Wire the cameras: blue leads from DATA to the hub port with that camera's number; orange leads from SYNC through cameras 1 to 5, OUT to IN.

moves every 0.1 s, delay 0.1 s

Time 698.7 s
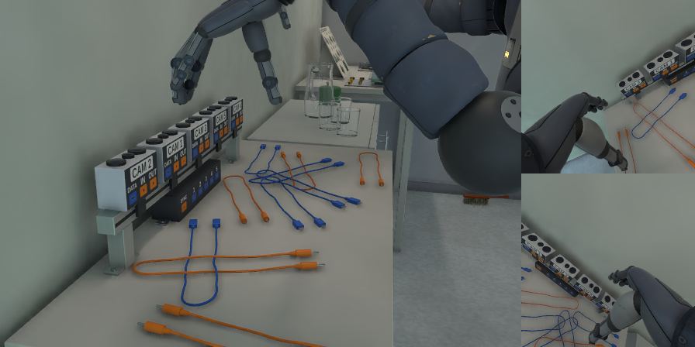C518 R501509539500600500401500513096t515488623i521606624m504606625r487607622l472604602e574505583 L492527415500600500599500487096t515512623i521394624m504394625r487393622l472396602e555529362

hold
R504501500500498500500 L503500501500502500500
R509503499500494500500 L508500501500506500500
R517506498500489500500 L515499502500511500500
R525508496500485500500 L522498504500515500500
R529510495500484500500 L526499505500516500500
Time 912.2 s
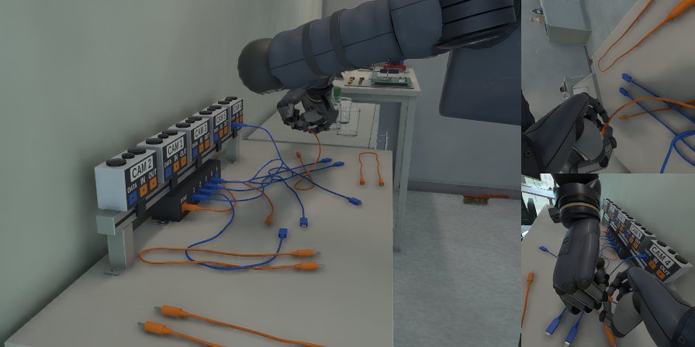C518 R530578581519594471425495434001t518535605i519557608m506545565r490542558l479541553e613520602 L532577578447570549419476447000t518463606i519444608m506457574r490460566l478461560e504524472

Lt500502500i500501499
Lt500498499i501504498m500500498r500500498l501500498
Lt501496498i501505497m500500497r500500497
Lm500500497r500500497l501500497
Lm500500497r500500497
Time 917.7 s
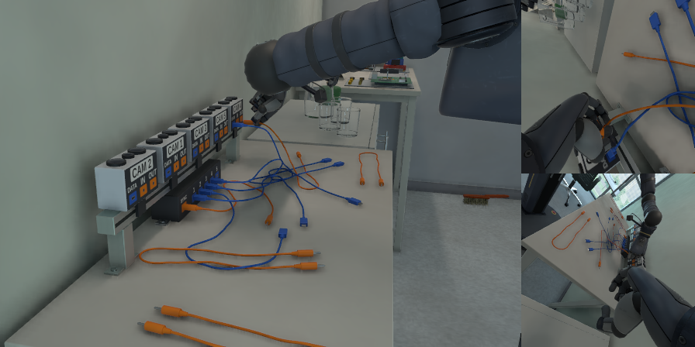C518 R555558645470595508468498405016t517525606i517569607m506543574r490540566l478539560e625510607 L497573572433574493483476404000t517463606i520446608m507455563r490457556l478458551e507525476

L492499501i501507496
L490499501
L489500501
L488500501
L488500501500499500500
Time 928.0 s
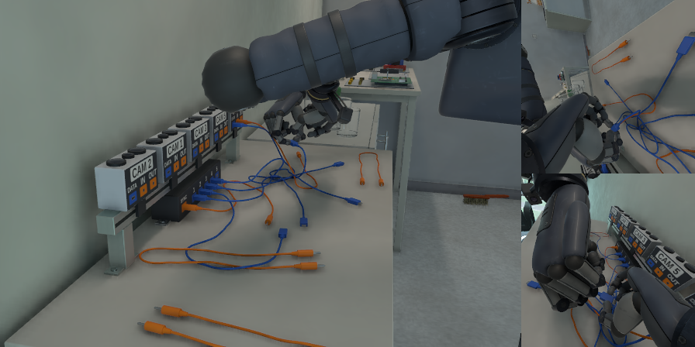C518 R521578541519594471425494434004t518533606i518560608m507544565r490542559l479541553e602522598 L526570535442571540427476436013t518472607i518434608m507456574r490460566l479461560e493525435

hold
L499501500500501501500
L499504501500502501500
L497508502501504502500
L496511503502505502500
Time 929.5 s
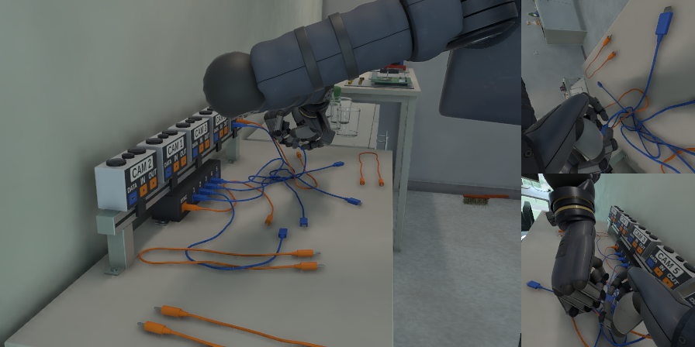C518 R521578541519594471425494434004t518533606i518560608m507544565r490542559l479541553e602522598 L523578538443566549421473445006t518468606i518437607m506456573r490460565l479461559e494527433

L499500500t500498499i500502499m500500499r500500499l500500499
Lt500498501i500503501m500500501r500500501l500500501
Lt500499500i500501500r500500501l501500500
Lt500497499i500503499m500500498r500500498l500499498
Lt500501500i500501500m499500500r499500500l501500500
L500499501t500498499i501503499m500500499r500500499l500500499
L499499502t500500501i500500501m500500502r500500501l500500501
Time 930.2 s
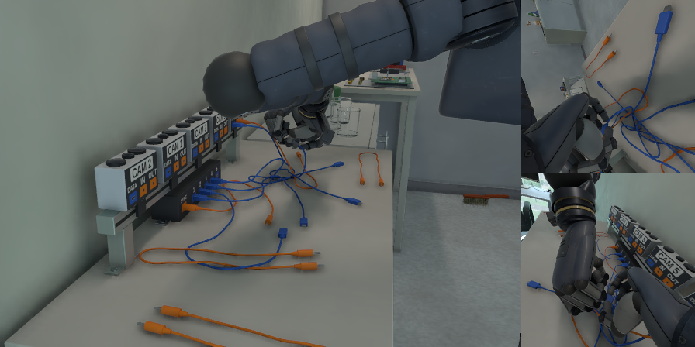C518 R521578541519594471425494434004t518533606i518560608m507544565r490542559l479541553e602522598 L522578538443566549421473445003t518466606i518441607m506457573r490460565l479461559e494527433

L499500502t500499500i500501500m500500501
Lt500498501i500502501r500500501l500500501
L500500500t499496500i500505500
hold
Lt500500499i500501499
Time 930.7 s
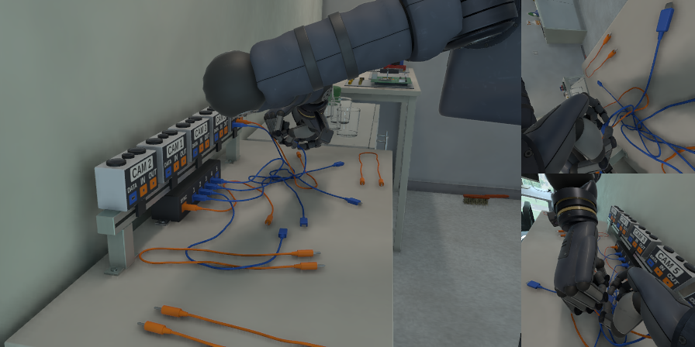C518 R521578541519594471425494434004t518533606i518560608m507544565r490542559l479541553e602522598 L522578539443566549421473445000t517464607i518443609m506457574r490460566l478461559e494527434

Lt501497498i501503498m500500499r500500499l501500499
Lt501495497i501505497m500500497r500500497l501500497
Lm500500497
Lm500500497r500500497l501500497
Lm500500497r500500497
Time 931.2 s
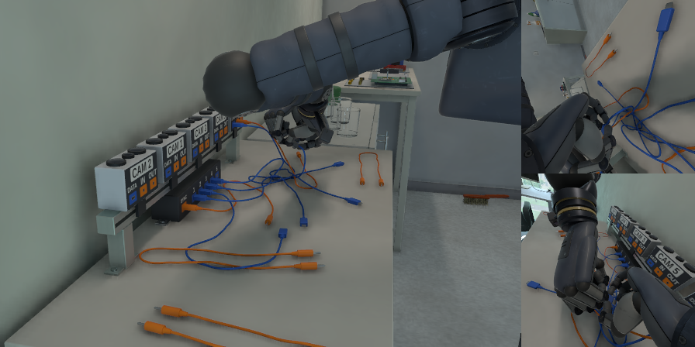C518 R521578541519594471425494434004t518533606i518560608m507544565r490542559l479541553e602522598 L522578539443566549421473445000t518462605i519445607m506457570r490460563l479461556e494527434

Lm500500497r500500497l500500498
Lm500500497r500500497l500500498
Lm500500497l500500498
Li501504498m500500497r500499497l500499498
hold
Ri500498499 Lm500499498l500499499
Rt500501500i500499500
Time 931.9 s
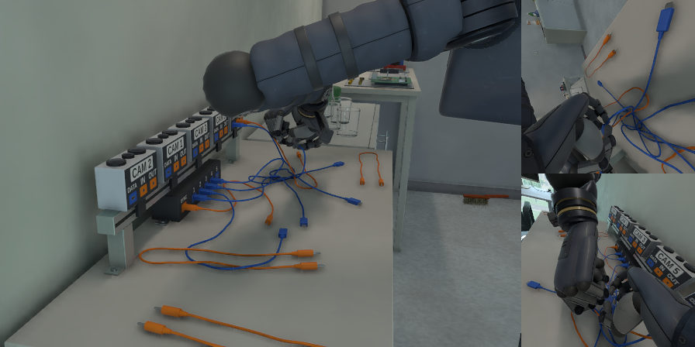C518 R521578541519594471425494434004t518533606i518560608m507544565r490542559l479541553e602522598 L522578539443566549421473445000t518462605i519445607m506456564r490459557l479460552e494527434

Rt500498500i500501500 Lt500498499m500499499r499499499l500499499
Rt500496501i500503500 Lt500499500i500502499m500499500r499498500l500499500
Rt500496500i500504499 Lm500500502r500499501l500500501
Rt499494501i499507499m500500502r500500502l500499501 Lm500501503r500500502l501501502
Rt499496500i499506500m500499505r500498503l500498503 Lm500501503r500500502l501501502
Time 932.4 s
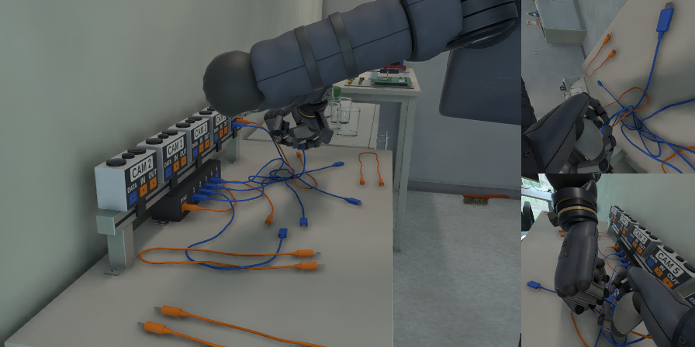C518 R521578541519594471425494434012t518528606i518565608m507544566r490542559l479541554e602522598 L522578539443566549421473445000t518463606i519445607m506456565r490458558l478459553e494527434

Rm500500506r500498504
Ri500501500m500500505r500498503l501499503
Rm500500504r500500502
Rr500500502l500500502
Rr500500502l500500502
R500496504501499500500r500500502 Lm500500501r500501501l500500501
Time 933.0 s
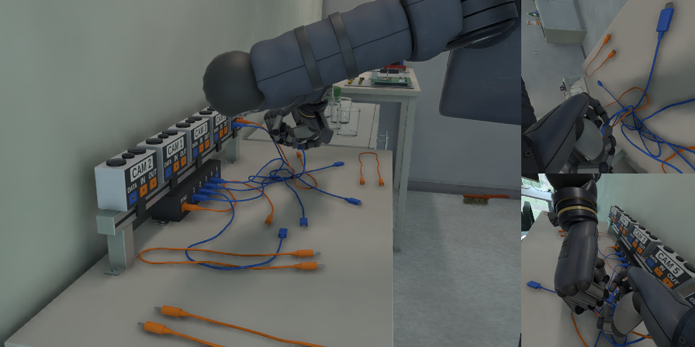C518 R521578541519594471425494434015t517526606i517569608m507544574r490540564l479539558e602522598 L522578539443566549421473445000t518463606i519445607m506456567r490458559l479460554e494527434

R500488512501496500500
R501482526502494501500e502489504
R505480541503491502500e505486506
R508482552503489502500e507488506 L500501498500497500500
R511486556503488502500e507490505 L499503493500492499500
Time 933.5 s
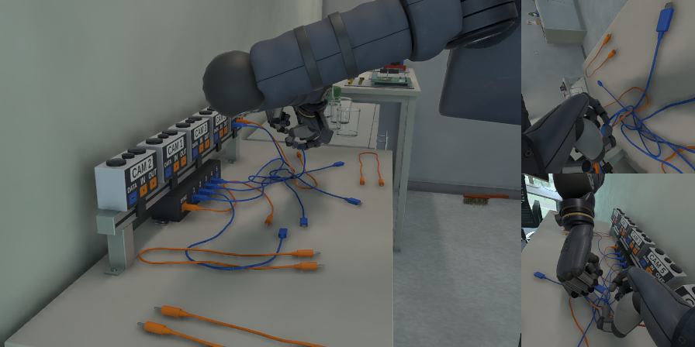C518 R522571555519595477433495426015t517526606i517569608m507544574r490540566l479539559e604517600 L522578538443566549421473444000t518463606i519445607m506456568r490459560l478460555e494527434

R512489555503488502500 L493506489499486499500
R512490555503489502500 L483509487499479498500
R512493555503489502500 L477513488499476498500
R512494556503488503500 L473515490499476498500
R512495554503488503500e489491498 L470516492499477498500
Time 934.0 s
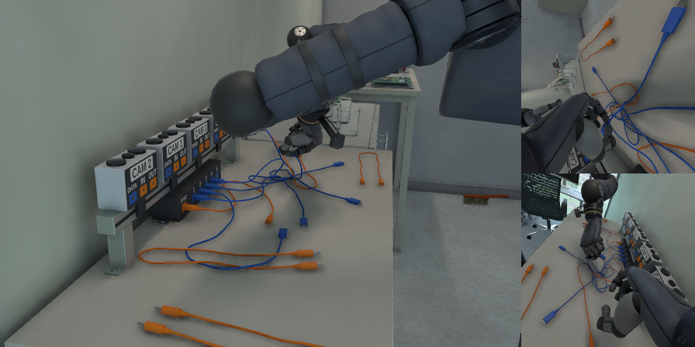C518 R528565585519597485450497414015t517526606i517569608m507544574r490540566l479539559e604514601 L514583532433568528442475422000t518463606i519445607m506456568r490459560l478460555e497536430

R512496551503488503500e484489497 L467517494499478498500
R510497543503489502500 L467518496500480498500
R507498529503491502500 L468519498500482498500e504507504
R504499516502494501500 L472517500500487499500
L481512501500492500500
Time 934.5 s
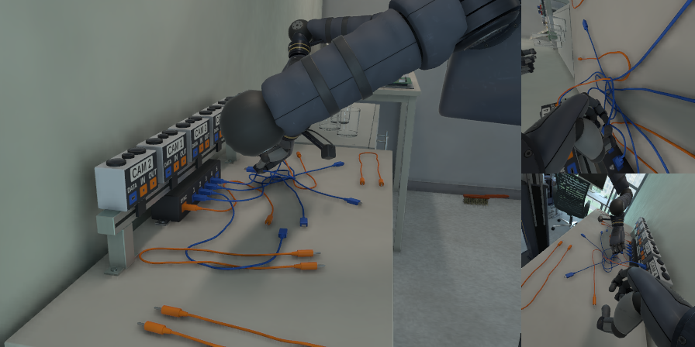C518 R533564607516598492467498406015t517526606i517569608m507544574r490540566l479539559e598510599 L497592529430572501474476407000t518463606i519445607m506456568r490459560l478460555e500540431

R500500501 L489507501
L494504501500498500500
L497502501
R500500500
L500500500
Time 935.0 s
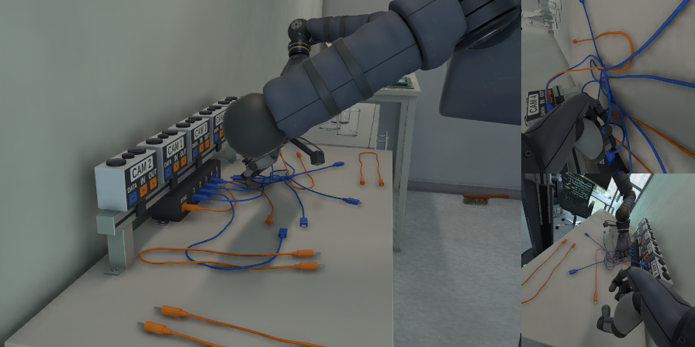C518 R533564608516598493468498405015t517526606i517569608m507544574r490540566l479539559e597510599 L492596529430572497479476405000t518463606i519445607m506456568r490459560l478460555e500541432

hold
hold
L496500501498501502500
L492500502496501503500
L490500503495502504500
L490500502494502504500
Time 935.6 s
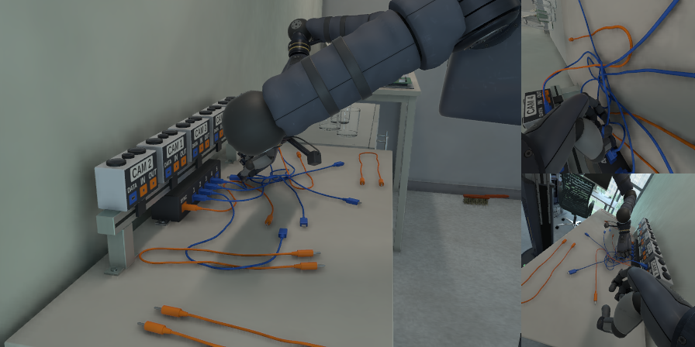C518 R533564608516598493468499405015t517526606i517569608m507544574r490540566l479539559e597510599 L489596530428569495478470407000t518463606i519445607m506456568r490459560l478460555e500540434

L491499502496501503500
L493499502498501502500
L494500501
L495500501499500501500
L496500501
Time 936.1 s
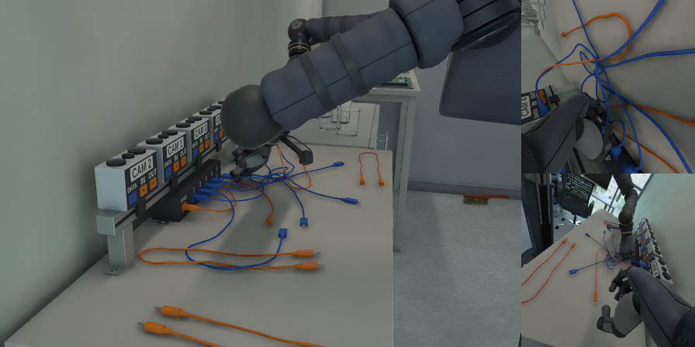C518 R533564608516598493468499405015t517526606i517569608m507544574r490540566l479539559e597510599 L485595530425566493478465409000t518463606i519445607m506456568r490459560l478460555e499539437

hold
hold
hold
L498500500499500500500
L496500501
L494500501
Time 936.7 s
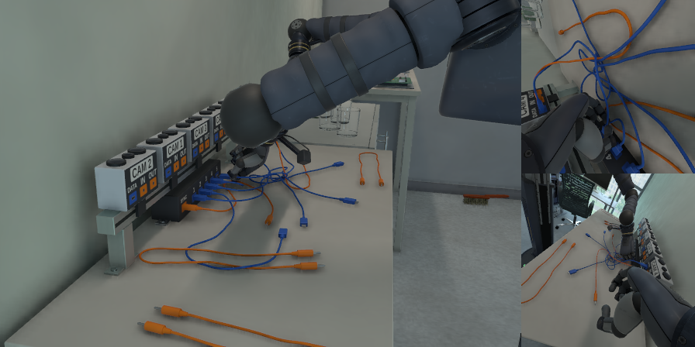C518 R533564608516598493468499405015t517526606i517569608m507544574r490540566l479539559e597510599 L484595531425566492479464409000t518463606i519445607m506456568r490459560l478460555e499539437

L492499501
L490499501500499500500
L490499500t499498499i500503499r500499499l501500499
L490499500m500499499
Lt499497499m500499498r500499498l500499498
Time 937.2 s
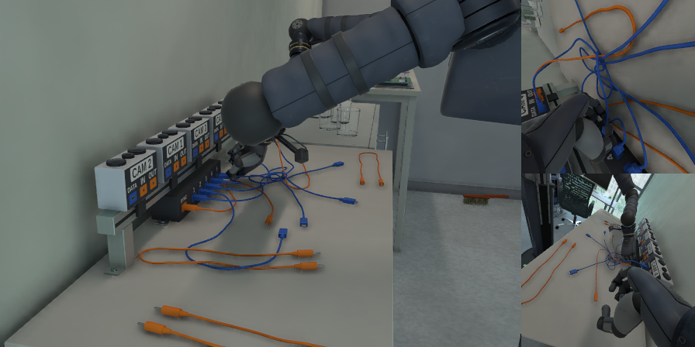C518 R534563608516598493468498405015t517526606i517569608m507544574r490540566l479539559e597510599 L484595531426566492478464409000t519463605i519445606m506456567r490458560l479460554e499538438

Li501504499m500500497r500499498
Lm500500497r500499498l500499498
Lt499496500r500499498
L494500498
L499500497
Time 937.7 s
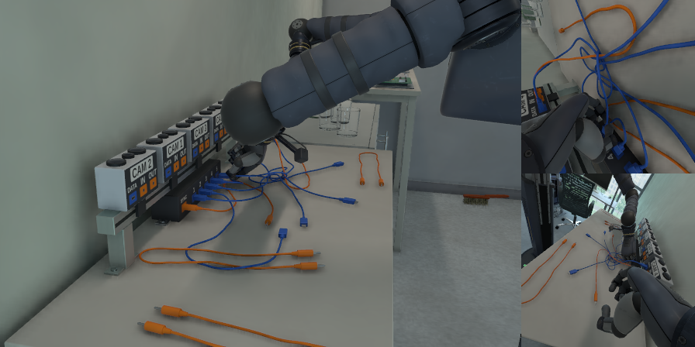C518 R534564608516598493468499405015t517526606i517569608m507544574r490540566l479539559e597510599 L484595531425566492479464409000t520462605i520445607m506456564r490457557l478458552e499538438

L504501497
L509501497
L512500497t499498499
L512500497
L511500497t500497499
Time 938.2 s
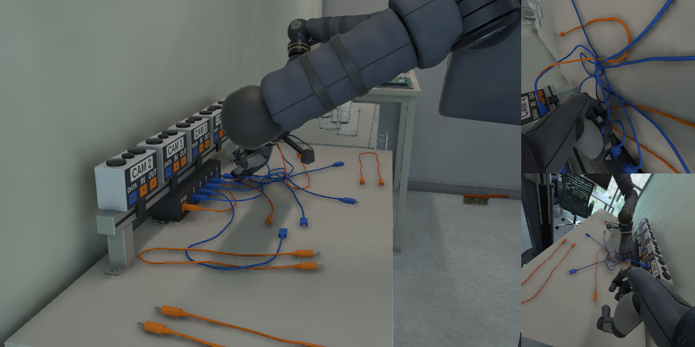C518 R533564608516598493468499405015t517526606i517569608m507544574r490540566l479539559e597510599 L488595530425566491479464409000t518462606i519445607m506456564r490457557l478458552e500540437

L510501498
L508501498e499498501
L507500498500501500500m500500501e499498501
L505499499
hold
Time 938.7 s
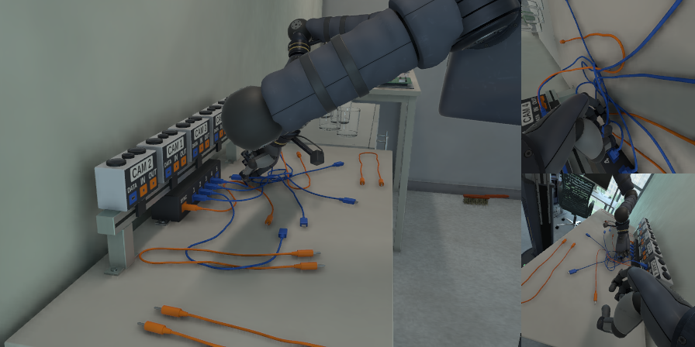C518 R533564608516598493468499405015t517526606i517569608m507544574r490540566l479539559e597510599 L492595529425566492479464409000t518462606i519445607m506456564r490457557l478458552e500540437

hold
L499500500499500500500
L496500501497500501500
L492500502496499503500
L490500502494499505500
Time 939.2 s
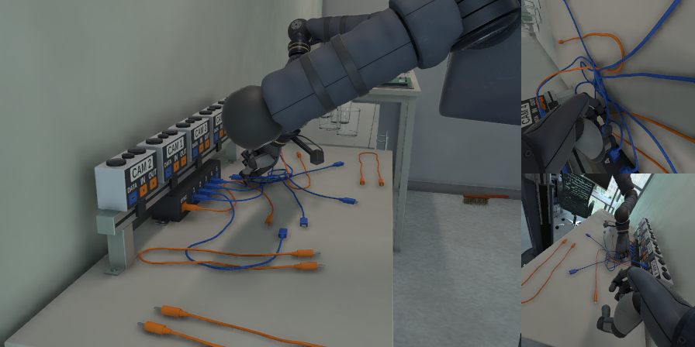C518 R533564608516598493468499405015t517526606i517569608m507544574r490540566l479539559e597510599 L490595529424564489480461410000t518462606i519445607m506456564r490457557l478458552e500539439

L491500502493500505500
L492501502494500503500
L493500502497500502500
L493499501498500502500
L494500500
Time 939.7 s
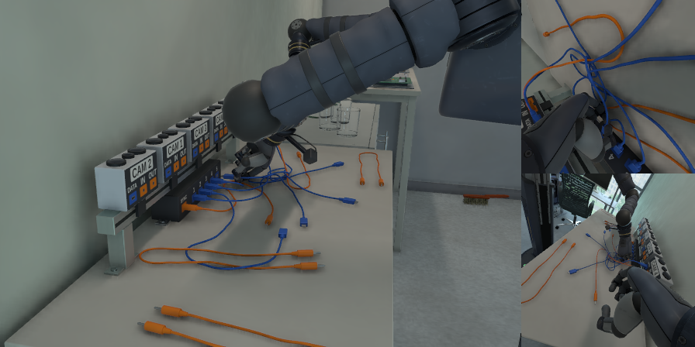C518 R533564608516598493468499405015t517526606i517569608m507544574r490540566l479539559e597510599 L486595530420558484482452414000t518462606i519445607m506456564r490457557l478458552e499538443

hold
L499500500
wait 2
L497500501i500504498
L495499501500499499500t500496498m500500499
L493499501
